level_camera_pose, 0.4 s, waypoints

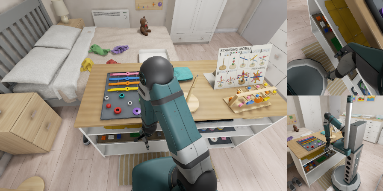R 12 837 295, 16 88 -45, -33 48 82, 43, tips 15 6 125, 15 85 126, 6 43 73. Base. Head -5 50. Camera 1520, 0 77 64, 100 0 0
R503709324516588455467548582043t500500500i500500500m500500500 B500500500 E500500

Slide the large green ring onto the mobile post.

R485678328502591459473540588047t500498499i500505500m500500501
